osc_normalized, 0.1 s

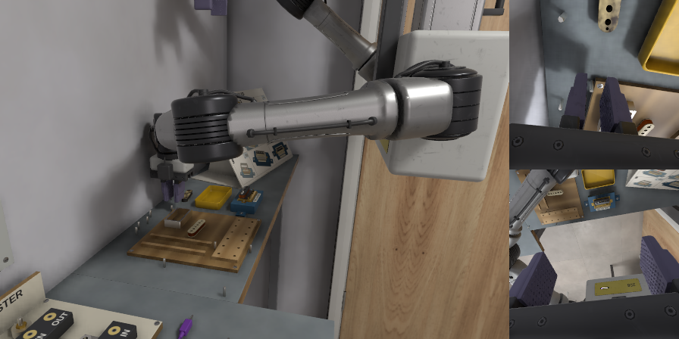R 500 30 487, 0 0 -100, 0 -100 0, 94. L 582 98 42, 0 0 -100, -100 0 0, 18. Base. Camera 211 849 381, 20 -93 -31, -97 -22 3

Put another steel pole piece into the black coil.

[0.000, 0.000, 0.000, 0.000, 0.000, 0.000, -1.00, 0.000, 0.001, -0.013, 0.000, 0.000, 0.000, 0.61, 0.000, 0.000, 0.000]
